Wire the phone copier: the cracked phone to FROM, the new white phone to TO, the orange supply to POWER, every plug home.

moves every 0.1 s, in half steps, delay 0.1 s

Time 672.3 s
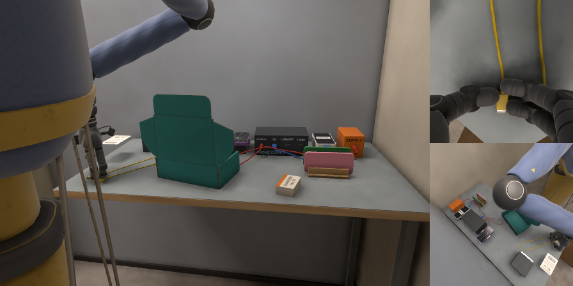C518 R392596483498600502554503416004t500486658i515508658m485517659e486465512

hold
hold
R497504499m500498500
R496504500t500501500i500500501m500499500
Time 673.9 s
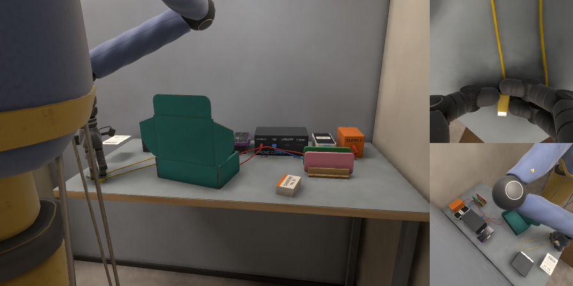C518 R392597483498600503554504416005t500487658i515507658m485520660e487466512

Rt500502499
hold
hold
R497494499
R499486498e504486502
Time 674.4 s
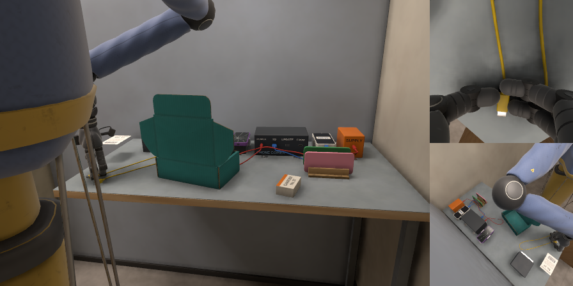C518 R392597483498600503554504416004t500487658i515507658m485519660e487466512

R499476498i500500501
R498470497t500503499
R498468497i500499500m500497499
R499466498t500504498i500498499
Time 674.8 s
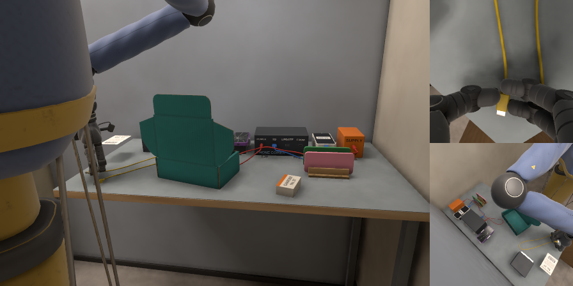C518 R391591483497600503554504416004t500487658i515508659m485519660e487461513

R499476498t500504498m500495498
Rt500505498i500498499
Ri500498499
Rt500506497i500498499m500494497
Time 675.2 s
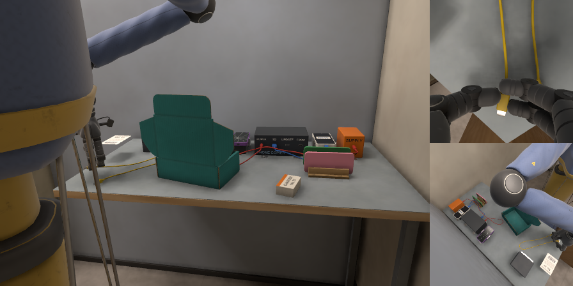C518 R391588483497600503554504416002t500488659i515506658m485519660e487460513

R499498498i500498499m500493497
R503492501499506498500t500506496
R508484505499514498500m500492497
R514478508500522500500
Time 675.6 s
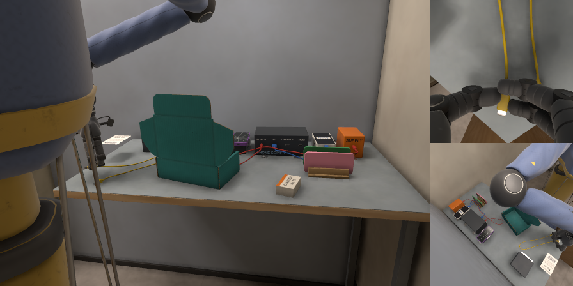C518 R392587484498600502551503414001t500488659i515504657m485520660e487460513

R521472511499528498500
R528460518497540499500
R536450528497554499500e554464486
R544452534498564497500t500507495i500498499m500490495
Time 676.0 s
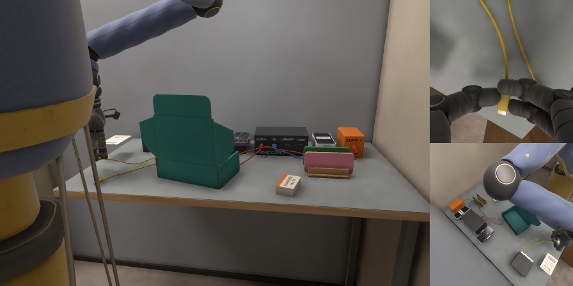C518 R397580488498600501527502404001t500488658i515504657m485520660e494456512

R548456541498570497500t500509495i500496499m500489495
R551464546499572498500t500510494i500496498m500488494
R554472549499570498500i500496498m500487494
R553482552499570498500t500511493i500496498m500486493e562484471
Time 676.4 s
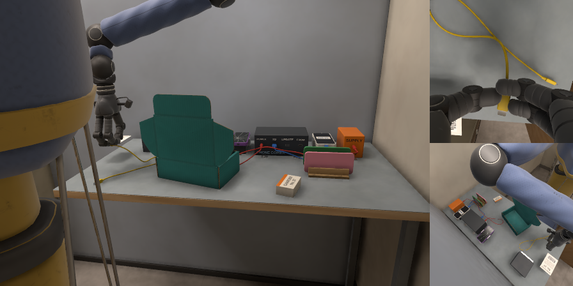C518 R410572499500600500468500405000t500489658i515502657m485520661e510449506

R554486554499572498500e555486471
R556488553501572497500t500512493i500496498m500485493e558492469
R558490553502572499500e559492466
R561492550502572499500t500513492i500495497m500484492
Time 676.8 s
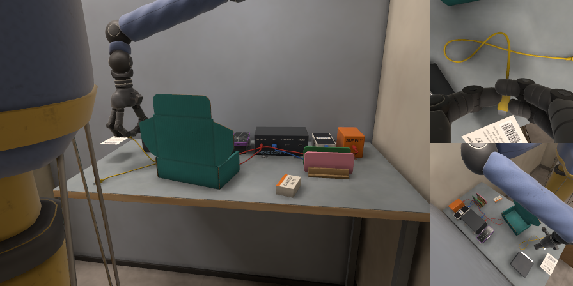C518 R421570509500600499428500430000t500489659i515501657m485520661e519446501

R565490545502572499500
R571490539502570499500t500514491i500494497m500482491
R575492531502570499500
R582496523501572497500e559492455
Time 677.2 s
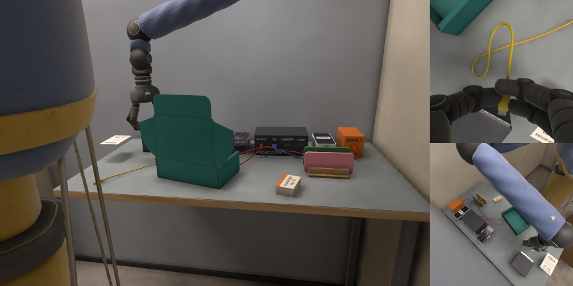C518 R436568519500600500403500477000t500489659i515501657m485520661e532446493

R588496517501572497500
R593496511502570499500
R600498502502570499500
R609498499502568499500
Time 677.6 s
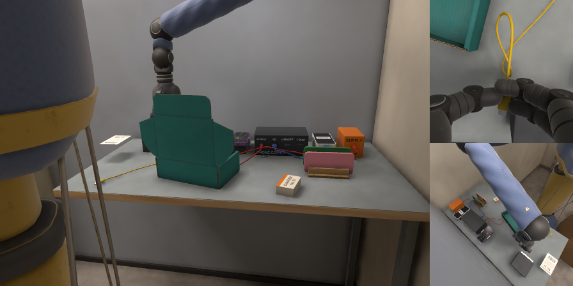C518 R459568523500600500407500538000t500490659i515501657m485520661e549444478

R612498495500562500500
R612498488499554498500e564488424
R609496483501542497500e557484425
R610496477501528497500t500513492
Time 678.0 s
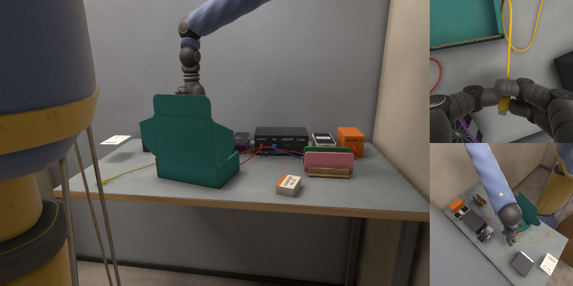C518 R481568522500600500428501569000t500490659i515501657m485520661e560443465

R609496471501516497500t500510494i500497498m500484492
R610494468501508497500t500506497i500500499m500487494
R609494464i500501500m500488494
R610496461498500497500
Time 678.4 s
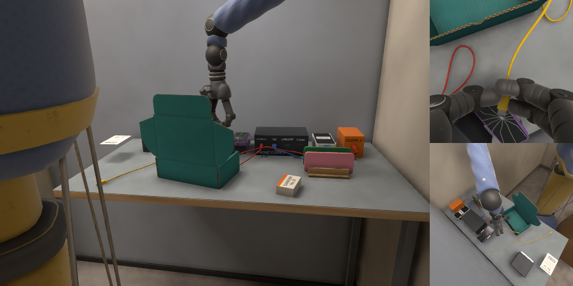C518 R506568516502600500436501577000t500489660i515501657m485520661e572441447

R609496464i500499499
R606496466
R609496464498500497500
R609496464498494497500
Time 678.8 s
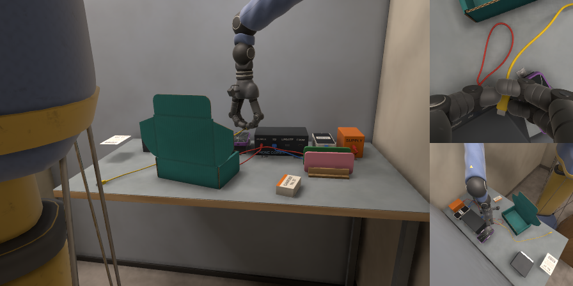C518 R530568508503600499436503577000t500489660i515502658m485519661e580438429

R606500463499486494500t500508494i500498499
R607506460496470493500
R601510462493454493500t500510494i500497499m500487494
R593516464489442490500t500511493i500496498m500486493
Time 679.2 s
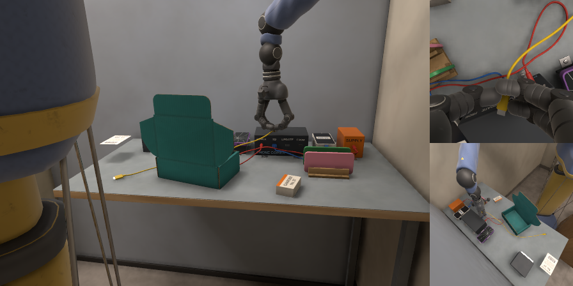C518 R554569501507600496424507565000t500489660i515502658m485519661e584435415

R579520468488436491500t500513491i500495497m500485492
R564528475488440491500t500514490i500494496m500483491
R552536482488450491500t500516489m500482491
R531540490490466492500i500494496
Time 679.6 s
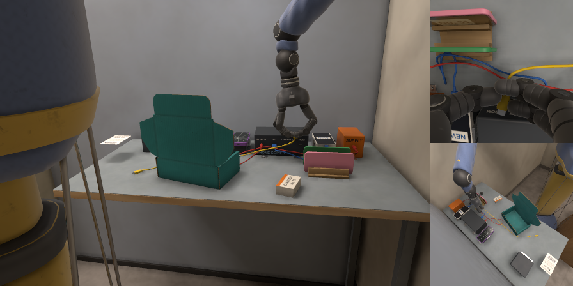C518 R571575495515599492405517525000t500489660i515501657m485519661e585433413

R517538497495482491500
R507530500497492495500i500493496m500481490
R502520499498496497500t500514490i500494496m500482490
R497508499t500511493i500497498m500484492
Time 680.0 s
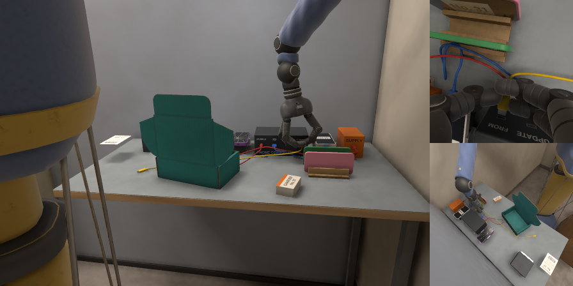C518 R575583494520597490403521512000t500489660i515500657m485520661e584435419

R499500498t500507496i500500499m500487494
hold
hold
Rt500508495m500488494
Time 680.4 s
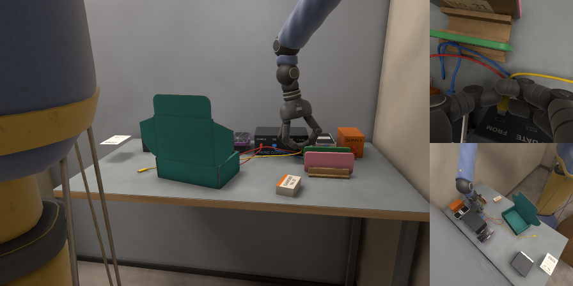C518 R575584495521597490403522511000t500489660i515501658m485519661e583435420

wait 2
R497496499
Re501512497
hold
Re501510497
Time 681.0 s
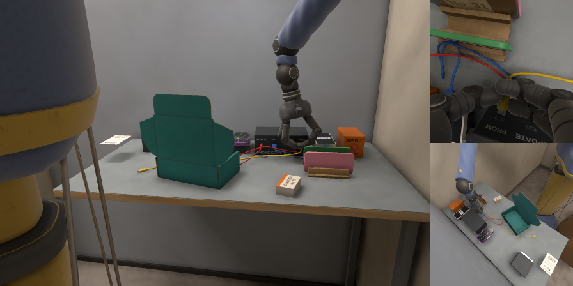C518 R575584495521597490403522511000t500489660i515502658m485519661e583436420

R498496497
R499496503498500501500
R502496508493500500500
R503496512493500500500
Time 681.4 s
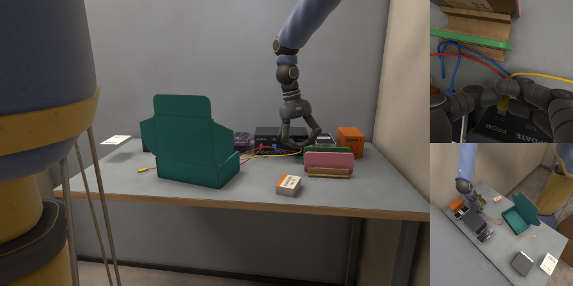C518 R575584495521597489403522511000t500489660i515502658m485519661e583437422

R501498509496500500500
R500500504
R500500500
R500498500
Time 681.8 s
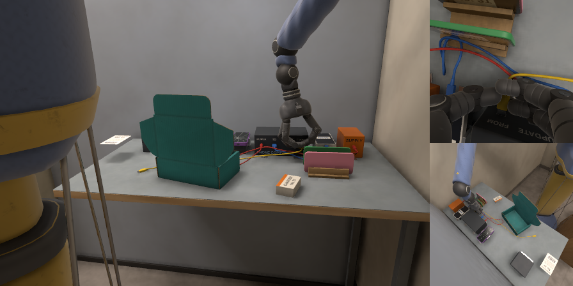C518 R576585498521597486403522510000t500489660i515502658m485519661e582438425

R500498500
R499498503
hold
R498496501
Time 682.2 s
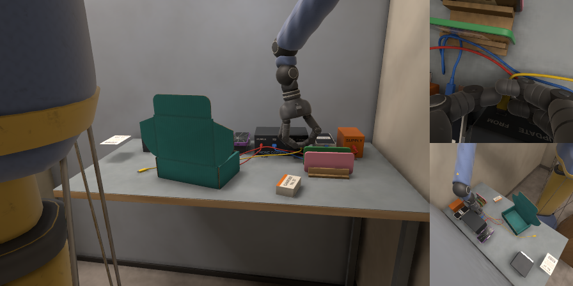C518 R576585498521597486403522510000t500489660i515502658m485519661e581438425

Rt500509494i500497499m500487494
Rt500511493i500496498m500486493
Rt500512491i500495497m500485492
Rt500514490i500494496m500483491
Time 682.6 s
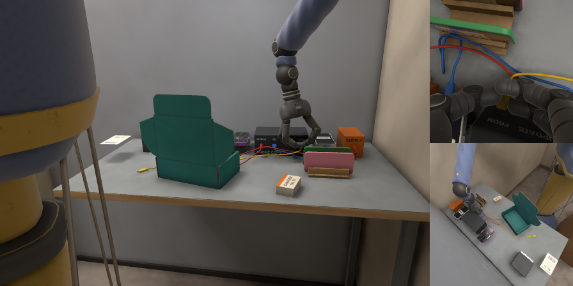C518 R576585498521597486403522510000t500489660i515501658m485519661e581438425

Rt500516489i500493495m500481490
R498496497
R498494492500496500500
R495494489500488500500t500515490i500494496m500482490
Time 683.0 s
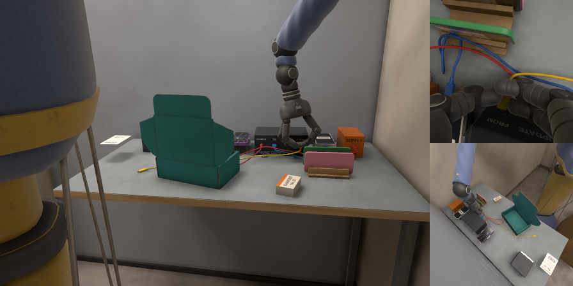C518 R576585498521597486403522510000t500489660i515501658m485520662e581438425

R495494489500486500500t500511493i500496498m500484492
Rt500508495i500499500m500487494
hold
Ri500499499
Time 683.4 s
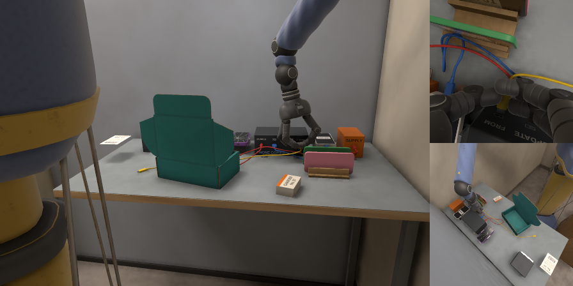C518 R575585497522597487403522503000t500489660i515501658m485519662e582437423

Rt500508495m500488494
hold
hold
R502496499501498506500
R503496501502498511500
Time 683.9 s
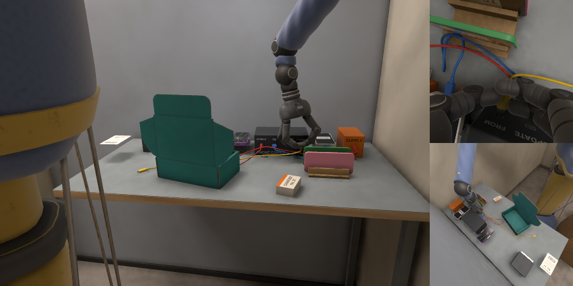C518 R575585497520597487402520503000t500489660i515501658m485519662e582437423

R504496502503498512500t500509494m500487493
R502496503503496512500t500508495m500488494
hold
hold
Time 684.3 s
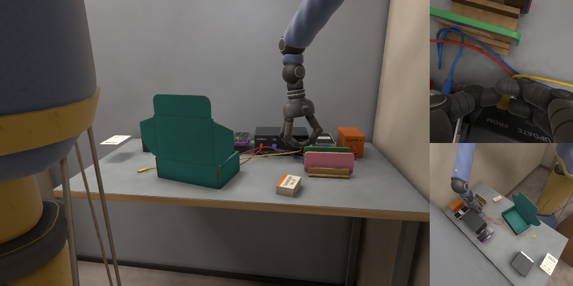C518 R576585498513599489401513501000t500489660i515501658m485519662e583436420

hold
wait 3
R500496496
hold
R498498497
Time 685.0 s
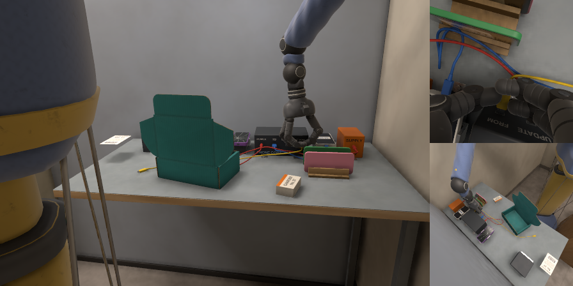C518 R576585498513599489401513501000t500489660i515501658m485519662e583436420

hold
hold
R499496498
R500498500
R499500503
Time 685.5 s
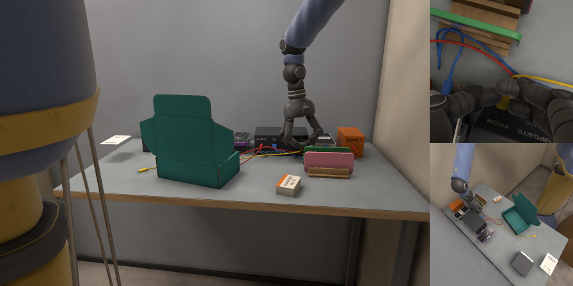C518 R576585497513599489401513501000t500489660i515501658m485519662e583436420

R499500503
R498500501
hold
R498498501t500509494i500498498m500486493
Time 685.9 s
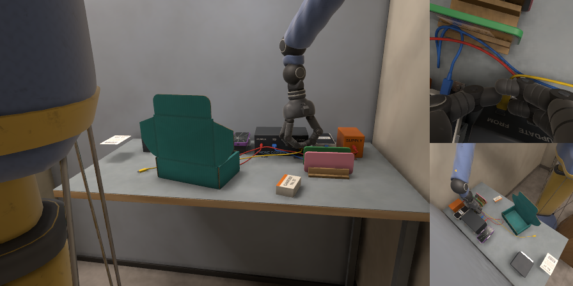C518 R576586498513599489401513501000t500489660i515501658m485519662e583436421

Rt500508495i500499499m500488494
Rt500509494i500498498m500486493e496510505
R499496503t500511493i500496498
Rt500512492i500495497m500484492
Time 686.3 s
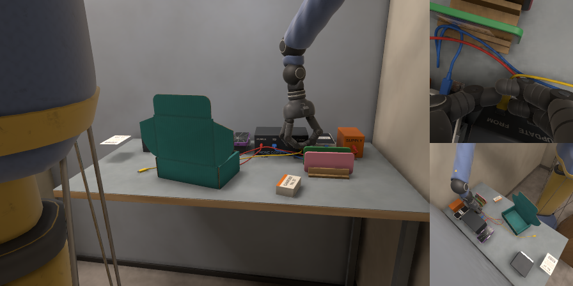C518 R576586498513599489401513501000t500489660i515501658m485519662e583437421

Rt500514491i500494497m500483491
Rt500515489i500493495m500482490
Rt500516489m500481490
Rt500517487i500492494m500479488
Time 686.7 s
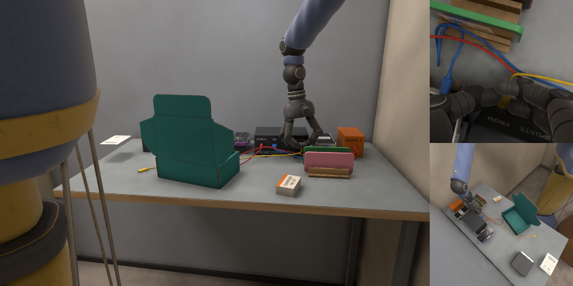C518 R577586499513599489401513501000t500490660i515500658m485520662e583437421

Rt500519487i500491494
Rt500519486i500490493m500478487
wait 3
R498496501
R499496503
R500496504
R499496505
R499496505
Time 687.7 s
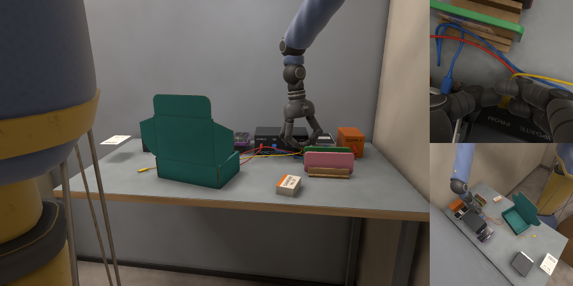C518 R577586499513599489401513501000t500490660i515500658m485520662e583437422

hold
hold
hold
R499496503504502510500
R501496502505502516500
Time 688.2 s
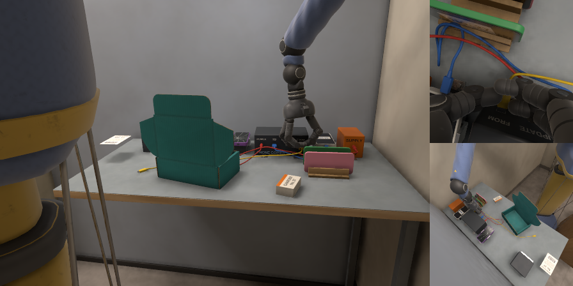C518 R577586499512599489401512501000t500490660i515500658m485520662e583437422

R501498497503500512500
R500496500
R499496503
R499496505
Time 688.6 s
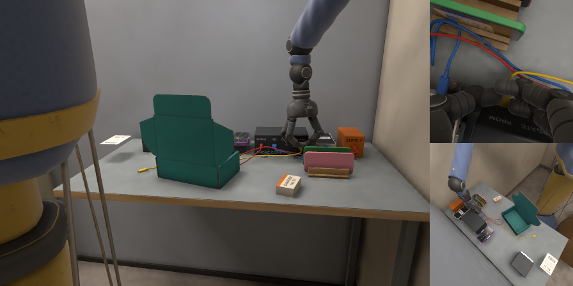C518 R577586499505599490400505501000t500490660i515500658m485520662e583437419

R499496505
R500496507
hold
R500496500
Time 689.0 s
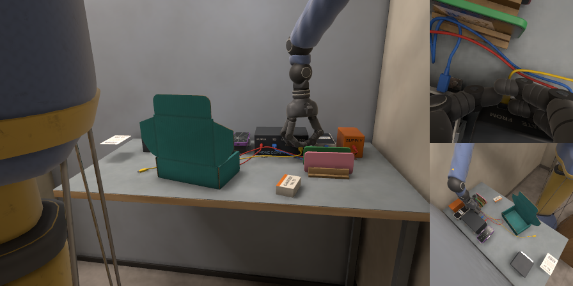C518 R577586501505599490400505501000t500490660i515500658m485520662e583437420

hold
R499496498
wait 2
Rt500516489i500493495m500480489
Rt500513491i500496496m500483491
